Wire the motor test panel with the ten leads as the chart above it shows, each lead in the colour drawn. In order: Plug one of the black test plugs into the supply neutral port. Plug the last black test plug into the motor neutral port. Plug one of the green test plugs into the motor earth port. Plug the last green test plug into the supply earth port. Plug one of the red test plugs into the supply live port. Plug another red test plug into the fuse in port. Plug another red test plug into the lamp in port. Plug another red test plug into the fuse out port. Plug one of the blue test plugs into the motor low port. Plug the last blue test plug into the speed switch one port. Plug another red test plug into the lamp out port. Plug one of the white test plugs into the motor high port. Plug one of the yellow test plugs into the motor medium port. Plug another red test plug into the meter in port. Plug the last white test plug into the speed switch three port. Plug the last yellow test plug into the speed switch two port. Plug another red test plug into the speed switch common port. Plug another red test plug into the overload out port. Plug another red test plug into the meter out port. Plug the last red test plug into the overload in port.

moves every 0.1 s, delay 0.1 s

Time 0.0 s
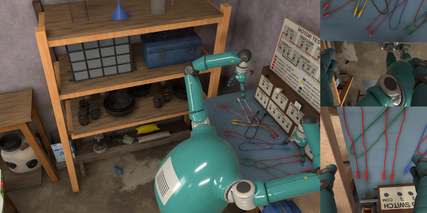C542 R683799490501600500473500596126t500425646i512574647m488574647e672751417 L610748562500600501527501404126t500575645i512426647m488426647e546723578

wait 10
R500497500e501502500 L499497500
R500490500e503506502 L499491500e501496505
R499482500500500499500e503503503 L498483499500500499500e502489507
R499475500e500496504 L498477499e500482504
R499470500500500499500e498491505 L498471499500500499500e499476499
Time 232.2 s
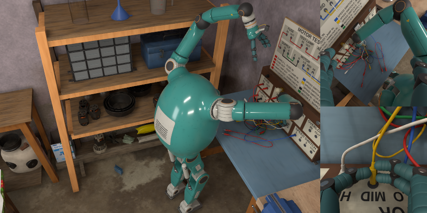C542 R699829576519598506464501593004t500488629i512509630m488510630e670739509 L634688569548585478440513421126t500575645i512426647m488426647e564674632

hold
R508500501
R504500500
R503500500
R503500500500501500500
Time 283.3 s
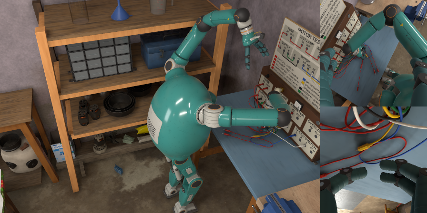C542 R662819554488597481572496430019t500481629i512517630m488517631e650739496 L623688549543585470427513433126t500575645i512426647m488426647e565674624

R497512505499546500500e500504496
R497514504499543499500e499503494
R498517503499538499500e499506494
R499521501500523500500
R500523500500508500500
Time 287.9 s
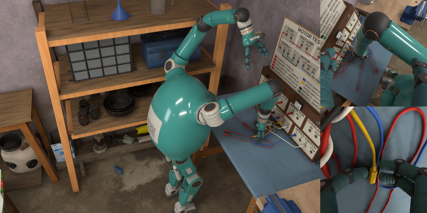C542 R660840556502600494494495400012t500485629i512514630m488514631e644716526 L623688549543585470427513433126t500575645i512426647m488426647e565674624

Rt500503500i500495500m500495500
Rt500498500i500498500m500498500
Rt500505496i500495497m500495497
Rt500512492i500490494m500490494
R500499500500498500500t500517490i500487492m500486492
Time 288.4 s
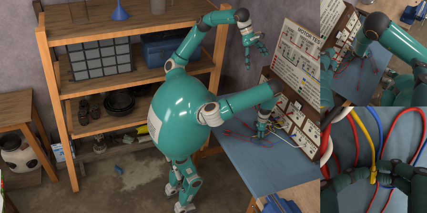C542 R660840556502600494494495400006t500486629i512510630m488510630e644716526 L623688549543585470427513433126t500575645i512426647m488426647e565674624

R499495500500492499500t500515491
R499491500500486499500
R500488500500484500500t500515491
R501488500500483500500
R500489500500483500500i500487493e502498483
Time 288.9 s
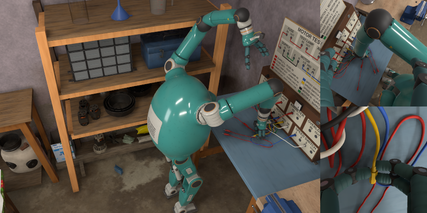C542 R660836556503600495511495401004t500488628i512509630m488510631e643713524 L623688549543585470427513433126t500575645i512426647m488426647e565674624

R500490500500484500500e503501480
R500493499499490500500e502502486
Re500500495
hold
hold
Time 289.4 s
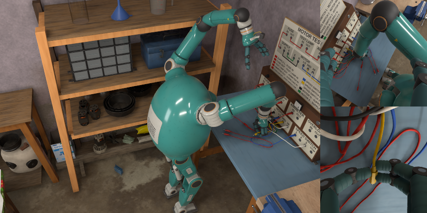C542 R660832556505600495532494406004t500488629i512509630m488510631e644713517 L623688549543585470427513433126t500575645i512426647m488426647e565674624

hold
R500489500e499496490
R500478500500498501500e499495478
R500471499500484503500e501502462
R501471495500469504500e502509455
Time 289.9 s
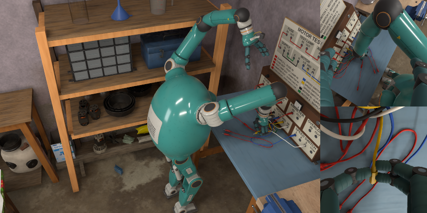C542 R660827556504600495533494406004t500488629i512509630m488510631e644712513 L623688549543585470427513433126t500575645i512426647m488426647e565674624

R504475487499459505500e501512455
R506482479498455505500e499511465
R508490475497454505500
R509496472496454504500
R509501471495454504500
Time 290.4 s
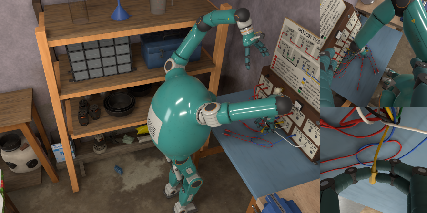C542 R663816547500600493591497459004t500488629i512509631m488510631e643717490 L623688549543585470427513433126t500575645i512426647m488426647e565674624

R510501472495453503500e497503485
R516500475495453502500e497500489
R521499479495454501500e498502492
R525499486494454499500e499502495
R528500490494453498500e500503498
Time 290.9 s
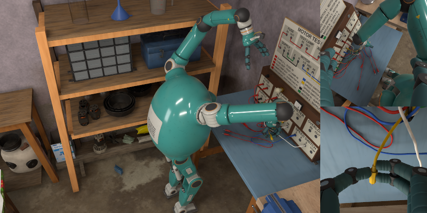C542 R670816534504599485594501533004t500488629i512509631m488510631e642719485 L623688549543585470427513433126t500575645i512426647m488426647e565674624

R529502494495453498500e501504499
R530501496496454497500e500503496
R530503497496454496500e500505494
R530505498496454495500e500507493
R530508500497453494500e499508491
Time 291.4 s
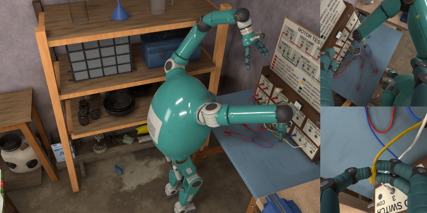C542 R686817531522597487537504593004t500488629i512509631m488510631e642721483 L623689549543585470427513433126t500575645i512426647m488426647e565674624

R527513500498454494500e500511491
R526517502500461495500
R525521503500470496500
R520520504500482498500
R514516505
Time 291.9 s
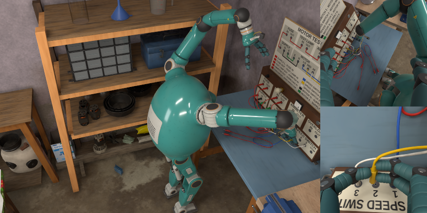C542 R702826532534594506462508592004t500488629i512509631m488510631e644729481 L623688549543585470427513433126t500575645i512426647m488426647e565674624

R508509503
hold
hold
hold
hold
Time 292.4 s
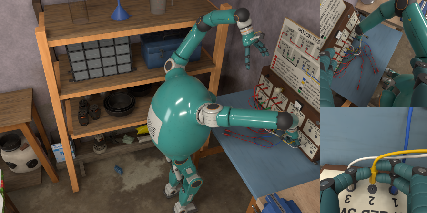C542 R705829533534594507460508591004t500488629i512509631m488510631e645731483 L623688549543585470427513433126t500575645i512426647m488426647e565674624

R506498502498499506500
R510496504496499511500
R509497505497499509500
R506500503499499504500
R505500501
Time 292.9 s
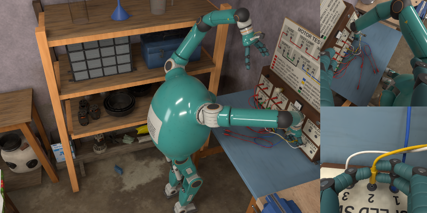C542 R708828534523597504458507590004t500488629i512509631m488510631e647734488 L623688549543585470427513433126t500575645i512426647m488426647e565674624

R504500501
R506500502
R507500503e502501507
R506500502e502500506
hold
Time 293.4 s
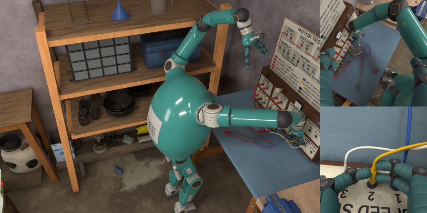C542 R710828535523597504458507590004t500488628i512509631m488510631e648734490 L623688549543585470427513433126t500575645i512426647m488426647e565674624

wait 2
R502500501
R503500501
R504500502
R505500502
hold
